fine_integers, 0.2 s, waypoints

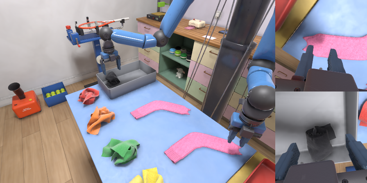R 530 -394 133, 0 1 -100, 100 0 0, 92. L 347 321 78, 0 0 -100, 50 -87 0, 31. Base. Camera 850 402 607, -42 -66 -62, -83 56 -3
53043,-39422,13259,-22166,-22238,-110,9216,34728,32077,7754,-30349,-8098,14,3085,0,0,0

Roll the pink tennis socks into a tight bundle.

52838,-35670,13236,-21996,-22053,-382,8016,34578,32154,7675,-30356,-8100,16,3085,-5,-3,1
